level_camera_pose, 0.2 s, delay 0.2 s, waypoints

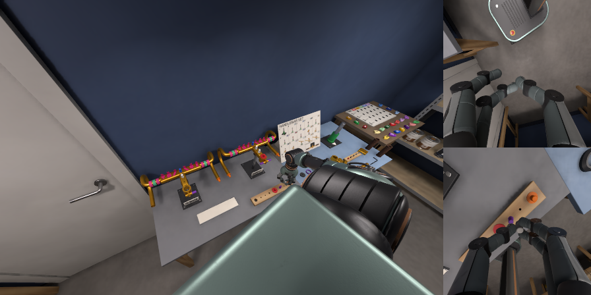R 385 802 460, 9 100 -3, 96 -10 -28, 2, tips 0 -9 145, 12 10 146, -12 9 147. L -300 750 -132, 3 100 0, 4 0 -100, 8, tips 0 6 144, 12 -33 146, -12 -5 145. Base. Head -38 47. Camera 1693, 0 73 68, 100 0 0
R596701365509600497596490472002t500500500i500500500m500500500 L425687217503600500504500400008t500500500i500500500m500500500 B500500500 E500500

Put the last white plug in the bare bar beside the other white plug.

R577692346512599493599488501000t500501501i500494501m500502500 L425688217502600500504500400007t500499500m500501500 E501500
